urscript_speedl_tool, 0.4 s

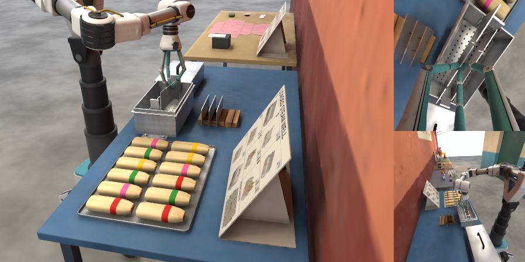R -111 544 1343, -3 99 -16, -98 1 21, 0, tips 0 -6 199, 3 4 199, -5 4 199. Base. Camera 689, -1 49 87, 100 1 0

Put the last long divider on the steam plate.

speedl(in_tool([0.011, 0.000, -0.031, -0.03, -0.16, 0.02]), a=5)
rq_move(231)
set_thumb([0.000, 0.000, 0.000])
set_index([0.000, 0.000, 0.000])
set_middle([0.000, 0.000, 0.000])
set_base([0.000, 0.000, 0.000])
